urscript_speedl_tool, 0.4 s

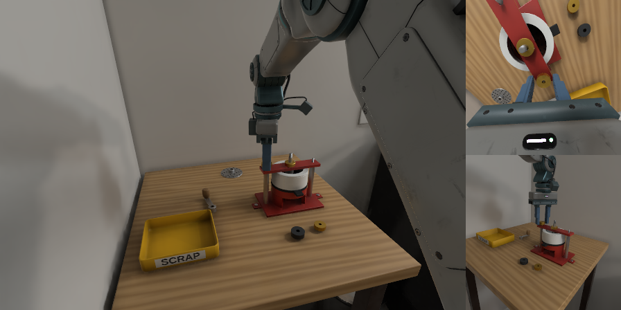R 78 273 563, 0 100 0, -16 0 -99, 35. Camera 407, -1 41 91, 100 4 0

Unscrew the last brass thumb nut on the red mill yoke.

speedl(in_tool([0.000, 0.001, -0.001, -0.02, 0.01, 0.02]), a=5)
rq_move(215)
